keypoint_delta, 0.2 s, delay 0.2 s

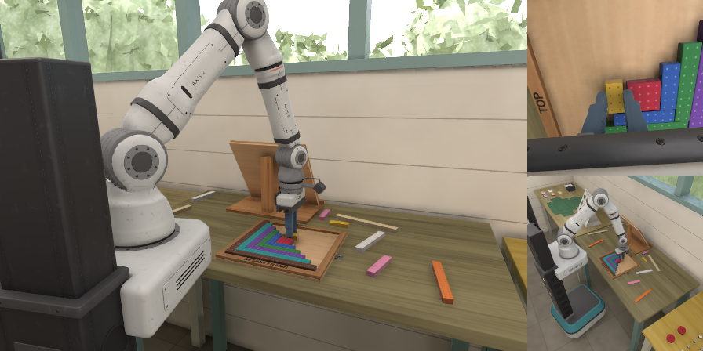R 73 403 956, 0 100 0, -43 0 -90, 19. Base. Camera 440, 0 24 97, 100 2 0

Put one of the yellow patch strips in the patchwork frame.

R490503497493500483509500517 B500500500
